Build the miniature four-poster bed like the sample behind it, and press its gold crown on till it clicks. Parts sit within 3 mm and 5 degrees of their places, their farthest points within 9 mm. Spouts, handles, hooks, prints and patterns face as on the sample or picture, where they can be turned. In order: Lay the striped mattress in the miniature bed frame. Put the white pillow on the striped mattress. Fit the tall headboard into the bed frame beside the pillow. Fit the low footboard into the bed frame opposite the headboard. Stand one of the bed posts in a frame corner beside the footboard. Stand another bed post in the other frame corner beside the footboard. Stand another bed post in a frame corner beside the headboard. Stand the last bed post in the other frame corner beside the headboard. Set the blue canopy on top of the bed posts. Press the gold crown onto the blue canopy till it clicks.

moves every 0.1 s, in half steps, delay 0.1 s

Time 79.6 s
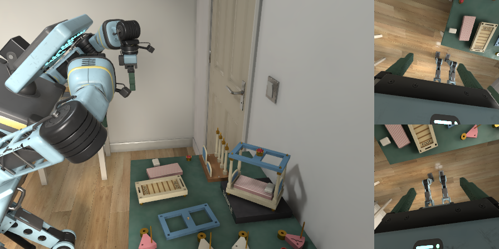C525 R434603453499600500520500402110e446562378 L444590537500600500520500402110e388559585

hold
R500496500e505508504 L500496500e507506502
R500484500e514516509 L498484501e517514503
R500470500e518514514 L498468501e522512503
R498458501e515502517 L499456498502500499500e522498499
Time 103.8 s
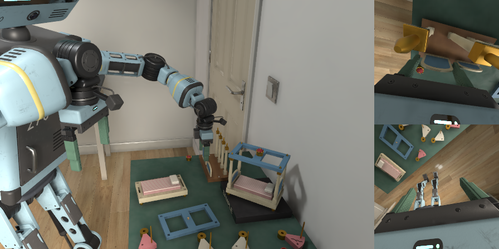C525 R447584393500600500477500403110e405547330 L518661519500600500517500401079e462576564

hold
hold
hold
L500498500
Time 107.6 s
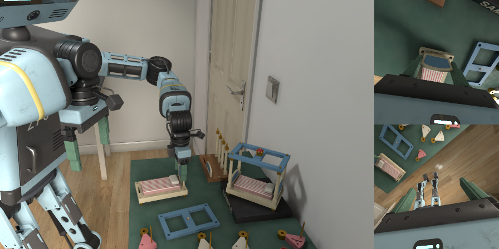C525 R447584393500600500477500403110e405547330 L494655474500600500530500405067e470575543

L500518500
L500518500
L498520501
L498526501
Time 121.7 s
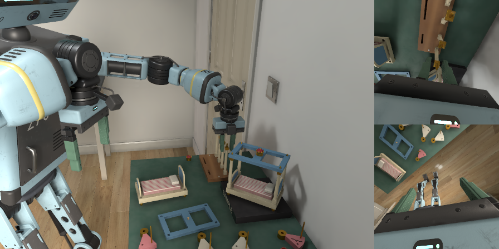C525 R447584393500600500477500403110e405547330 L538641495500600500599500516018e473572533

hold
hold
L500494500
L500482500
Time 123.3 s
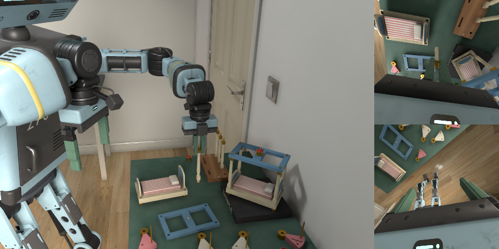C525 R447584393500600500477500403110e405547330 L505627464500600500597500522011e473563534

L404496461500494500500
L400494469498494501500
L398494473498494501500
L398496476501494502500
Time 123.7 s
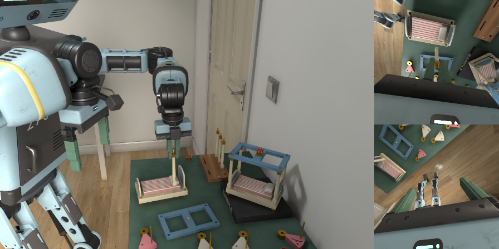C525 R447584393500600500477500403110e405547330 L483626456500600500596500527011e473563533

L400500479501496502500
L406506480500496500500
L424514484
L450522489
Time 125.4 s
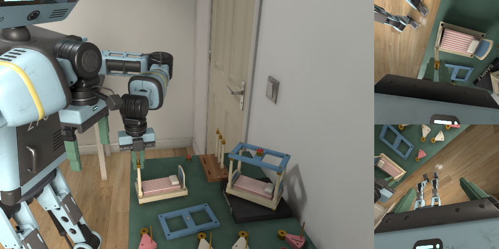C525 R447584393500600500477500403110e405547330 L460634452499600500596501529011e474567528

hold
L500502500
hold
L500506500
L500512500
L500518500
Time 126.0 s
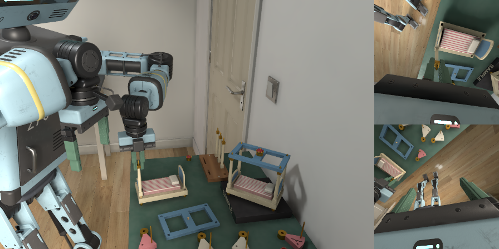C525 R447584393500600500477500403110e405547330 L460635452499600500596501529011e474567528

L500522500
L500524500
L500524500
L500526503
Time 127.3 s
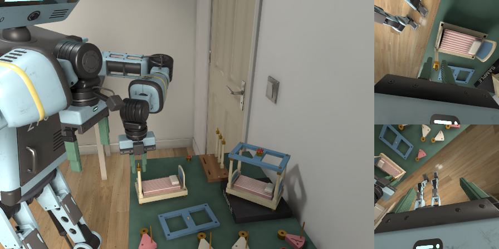C525 R447584393500600500477500403110e405548330 L460637453499600500596501529024e474569527

L500496500
L500482500
L502464499
L503452500
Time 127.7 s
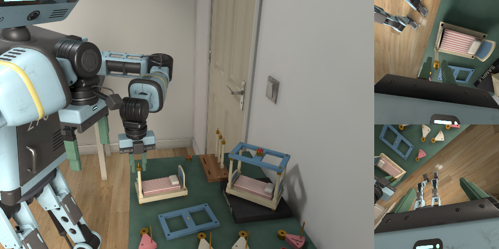C525 R447584393500600500477500403110e405547330 L460634453499600500596501529024e474567528

L509448506500500500503
L533458521
L559472534
L580488545498502501500
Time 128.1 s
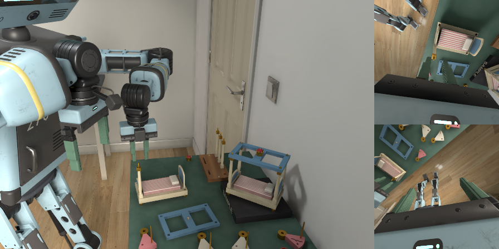C525 R447584393500600500477500403110e405547330 L465624455499600500596501529027e473562533

L589498551500504500500
L593506553500504500500e492496543
L593508553500506500500
L596506554500506500500
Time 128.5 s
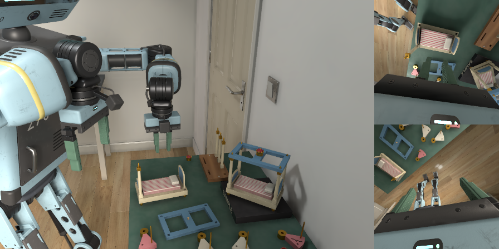C525 R447584393500600500477500403110e405548330 L485624466499600500596501527027e472561543

L595506555502506499500
L595508555
L593508556499504498500
L590506558499506498500
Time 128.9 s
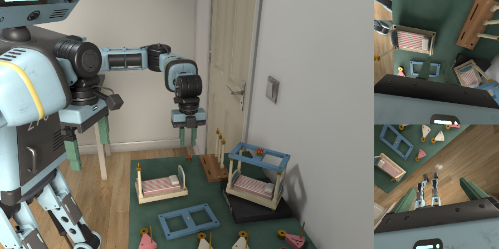C525 R447584393500600500477500403110e405547330 L506625478499600500597501523027e471563546

L588506562502506499500
L584506567502506499500
L578506572499506498500
L568512576499504498500
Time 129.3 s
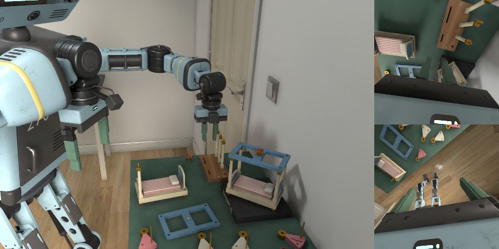C525 R447584393500600500477500403110e405547330 L525626492499600500598501519027e471564546

L559518574502504499500
L539526553
L520528527
L508520511
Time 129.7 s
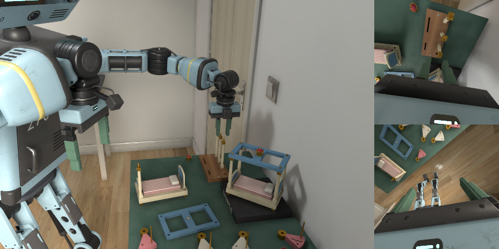C525 R447584393500600500477500403110e405548330 L536631506499600500599501517027e471567546

hold
hold
hold
L500510497
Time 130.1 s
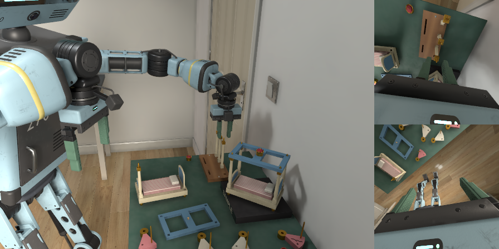C525 R447584393500600500477500403110e405547330 L536633506499600501599500516027e471567545

L500522497
L499530498
L500532500
L500526500
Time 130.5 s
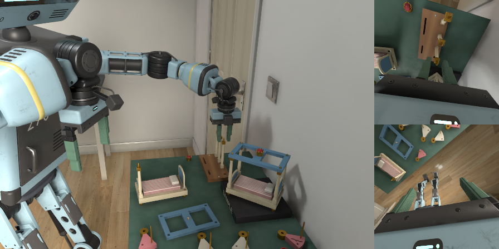C525 R447584393500600500477500403110e405548330 L536638506499600501599500516027e471570544

L500518500
L500510500
hold
hold
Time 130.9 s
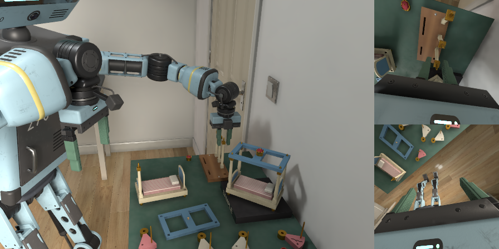C525 R447584393500600500477500403110e405548330 L536641506499600501599500516027e471571544

L500500500499500498479
hold
hold
hold
L500494500
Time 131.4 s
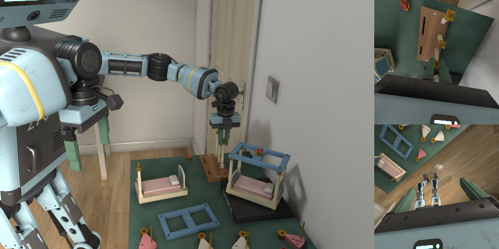C525 R447584393500600500477500403110e405548330 L536641506500600500599500516011e471571545

L500482500
L499470498
L493462498
L477462492
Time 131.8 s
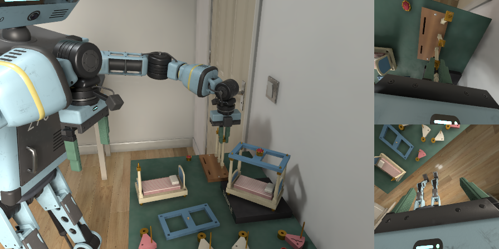C525 R447584393500600500477500403110e405548330 L536636506500600500599500516011e471568546

L454466481e490472534
L430474472501498502500
L414482467500496503500
L407492464500494503500
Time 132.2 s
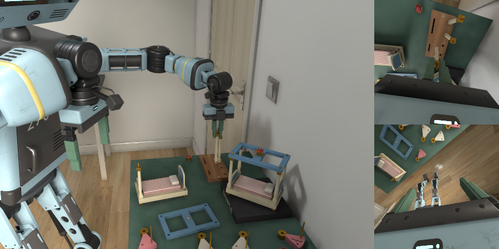C525 R447584393500600500477500403110e405547330 L524629501500600501598500517011e468564555

L406494462500494500500
L404494461500496500500
L404496461500496503500
L404496461500494503500
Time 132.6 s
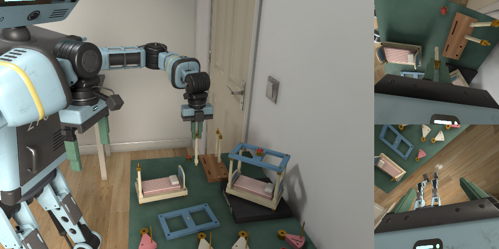C525 R447584393500600500477500403110e405547330 L503628493500600500598500521011e465563560

L404496461498494501500
L404496461500494500500
L406496462e506494488
L406496462500496503500e509492481
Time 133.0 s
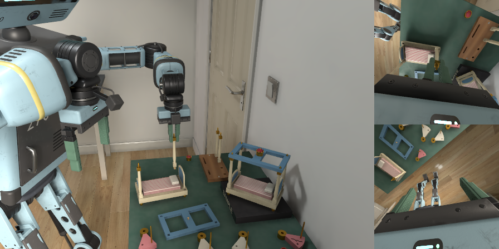C525 R447584393500600500477500403110e405547330 L482627485500600500597500525011e466563559

L404494461500494503500
L407500461500494500500
L412506465500496500500
L431514474
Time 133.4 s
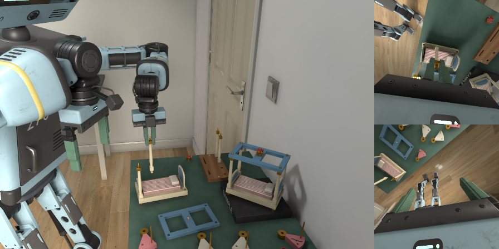C525 R447584393500600500477500403110e405547330 L462626477500600500596500529011e469563552

L457522482
L479520491
L493510498
hold
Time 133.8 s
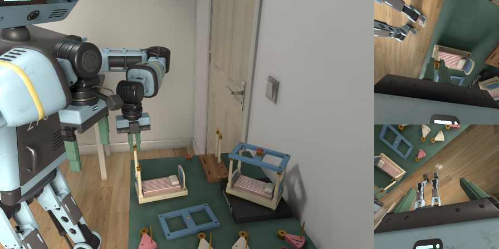C525 R447584393500600500477500403110e405547330 L453630474499600500596501529011e470566549

L500500500
hold
L500504497
L502512493500498500500
L502516493
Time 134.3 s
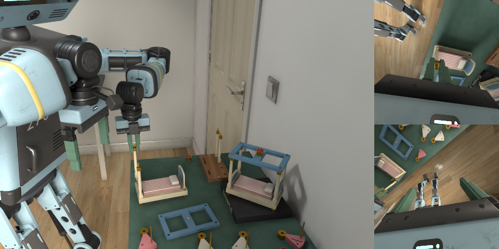C525 R447584393500600500477500403110e405547330 L453631473499600500596501529011e470566548

L502514496
L500510497
L500510500
L500508500
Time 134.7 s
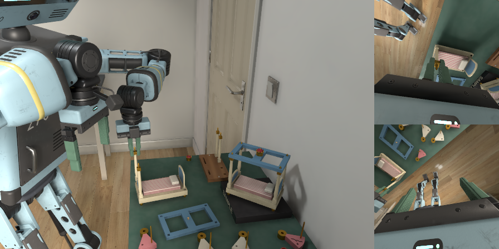C525 R447584393500600500477500403110e405547330 L454633472499600500595501530011e470568547

hold
hold
L500510500
L500518500
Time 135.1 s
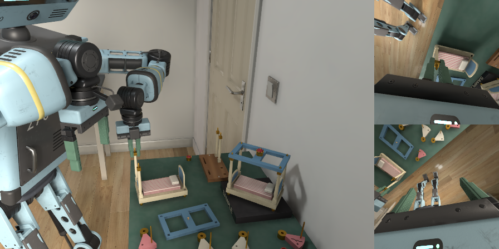C525 R447584393500600500477500403110e405547330 L454634472499600500595501530011e470568547

L500520500
L498522501
L500526500
L501528502
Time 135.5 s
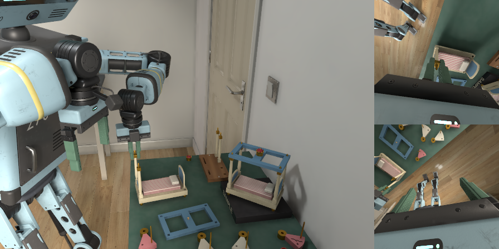C525 R447584393500600500477500403110e405547330 L454636472500600500595500530011e470570547

hold
hold
hold
hold
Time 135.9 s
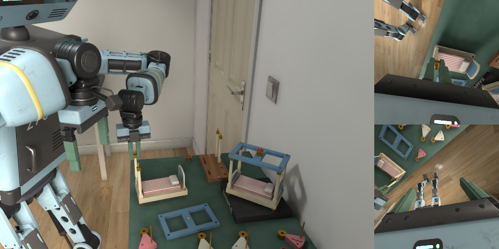C525 R446585393500600500477500403110e405548330 L454636472499600500595501530011e470570547

L500514500
L498504501500500500513e501496502
L498502501
hold
L500498500
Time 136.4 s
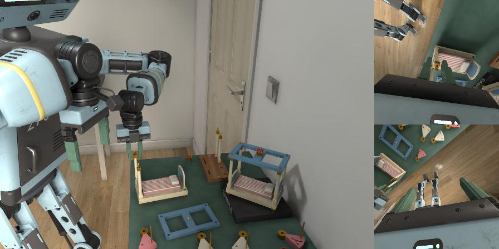C525 R447584393500600500477500403110e405547330 L453637472499600500595501530024e470569547

L500496500
L500482500
L503462500
L504440502
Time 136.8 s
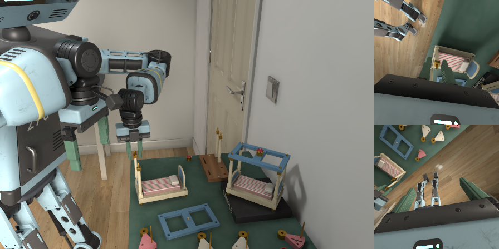C525 R447584393500600500477500403110e405547330 L454634472500600500595500530024e470567547

L511428505500500500503
L534436512
L560454521498502501500
L583478529498504501500e486484538
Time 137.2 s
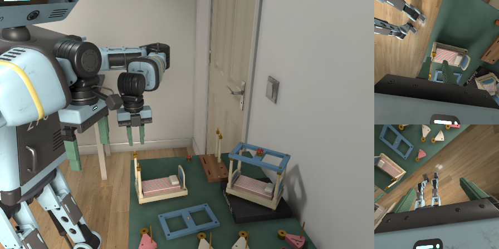C525 R447584393500600500477500403110e405547330 L459620474500600500595500530027e469560552

L596498534500504500500e486494532
L600510538502504499500e489502525
L600514541502506499500
L597514545500506500500
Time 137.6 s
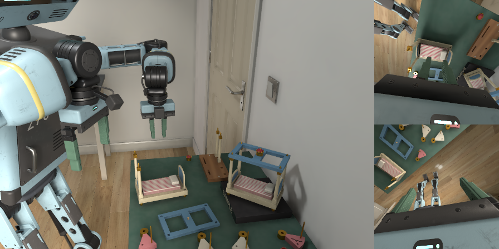C525 R447584393500600500477500403110e405547330 L480620482500600500596500527027e466560558

L597512548500504500500
L593512553500504500500
L590514556502506499500
L588514559500506497500
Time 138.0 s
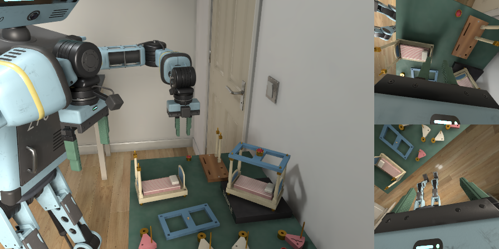C525 R447584393500600500477500403110e405547330 L501622493499600500597501523027e465562561

L586514563499504498500
L586512566500504500500
L584514565502506499500
L579520561
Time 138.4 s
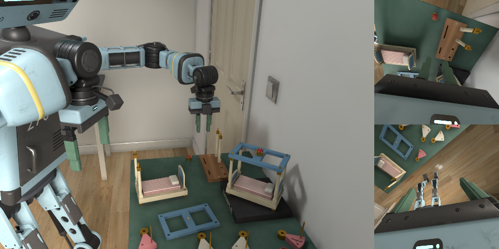C525 R447584393500600500477500403110e405547330 L520625507499600500598501519027e465564560

L572526554499504498500
L553530538
L530530520
L513518508502500499500
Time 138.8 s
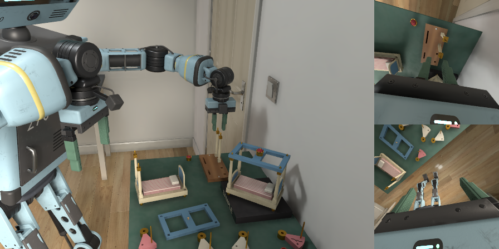C525 R447584393500600500477500403110e405547330 L533631517499600499599501517027e467567555

L503506500
hold
hold
L500510500
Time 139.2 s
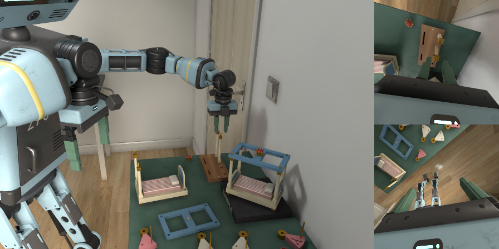C525 R447584393500600500477500403110e405547330 L534632518500600500599500517027e468567555

L500522500
L499530498
L500532500
L500526500
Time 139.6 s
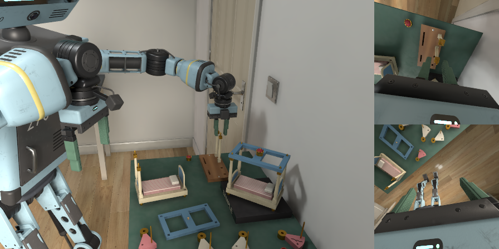C525 R447584393500600500477500403110e405547330 L534637517500600500599500517027e468570554

L498520501
hold
hold
L502500499500500500479
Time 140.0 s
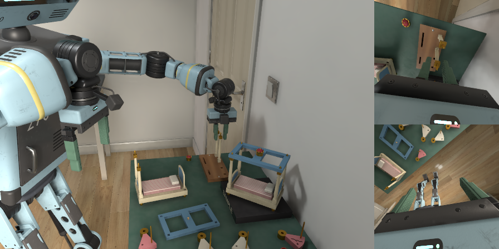C525 R447584393500600500477500403110e405547330 L534641518500600500599500517027e468571554

hold
hold
hold
L500498500
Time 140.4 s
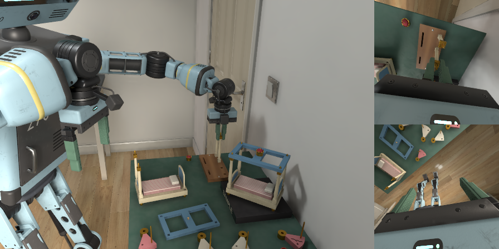C525 R447584393500600500477500403110e405547330 L534641517500600500599500517012e468571553

L500488500e500486503
L500476500
L498462494
L494458485
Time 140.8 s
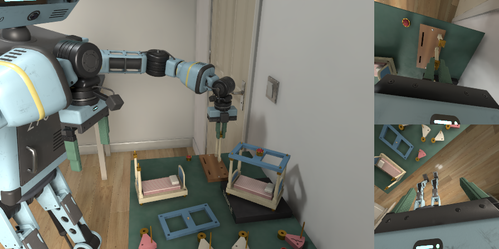C525 R447584393500600500477500403110e405547330 L534637517500600500599500517011e468568554

L487460458
L478470429500498500500
L474478407500496500500
L471486400500494500500
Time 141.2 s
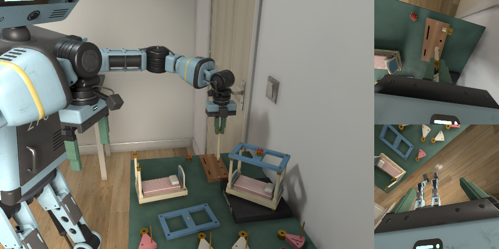C525 R447584393500600500477500403110e405547330 L531629506500600500598500518011e469565550

L469490396500492500500
L467492398500492500500
L463492398498494501500
L454492403498494501500
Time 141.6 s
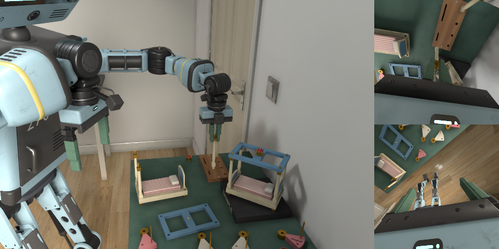C525 R447584393500600500477500403110e405547330 L524627484500600500597500523011e472564539

L440494415500494500500
L426494430500494500500
L417500451498494501500e500492497
L419508470498496501500
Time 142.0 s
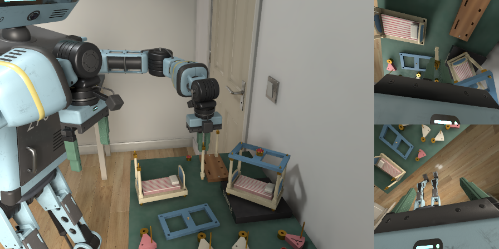C525 R447584393500600500477500403110e405547330 L509626466500600500596500528011e473563535

R500500500 L439520485
L467528492501498502500
L488518497
hold
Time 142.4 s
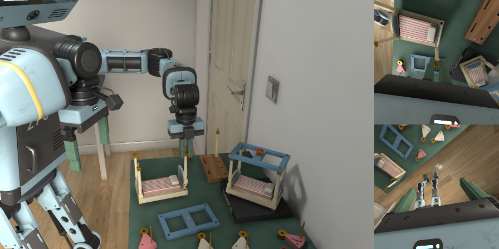C525 R447584393500600500477500403110e405547330 L498630463499600500595501530011e473565535

hold
L501508504
L501518509
L502518506
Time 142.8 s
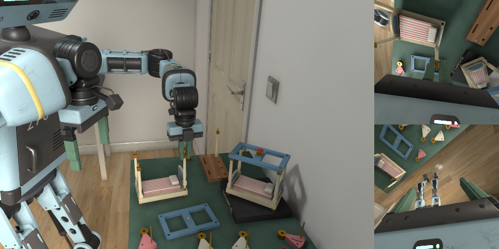C525 R447584393500600500477500403110e405547330 L498632464499600500595501530011e473566536

L501512502
L500510500
L500510500
L500506500
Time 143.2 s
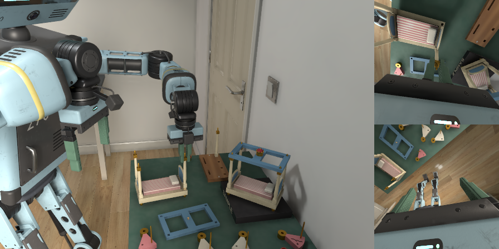C525 R447584393500600500477500403110e405547330 L498634464499600500595501530011e473567536

hold
hold
L500510500
L500516500
L500520500
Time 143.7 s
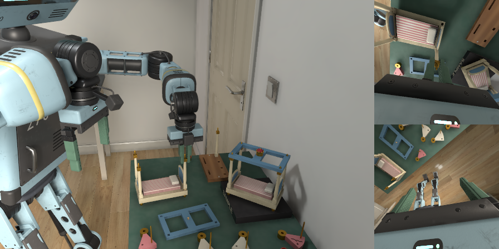C525 R447584393500600500477500403110e405547330 L498635464499600500595501530011e473568536

L500524500
L500526500
L498526501
hold
